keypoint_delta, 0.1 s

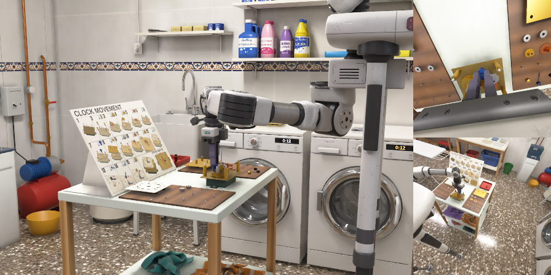R 26 334 1585, 1 100 1, 41 -2 91, 11. Base. Camera 403, 0 16 99, 100 0 0

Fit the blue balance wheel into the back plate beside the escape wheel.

R500500500495500488505500512 B500500500
